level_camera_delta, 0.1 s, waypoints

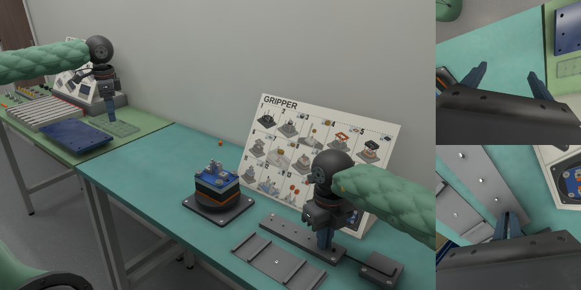R 225 608 636, 0 100 0, 91 0 42, 7. L -378 423 1087, 0 100 0, -29 0 96, 88. Camera 1487, -2 46 89, 100 5 0

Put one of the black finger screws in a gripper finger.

R500490500500500500493 L499499500500501500500
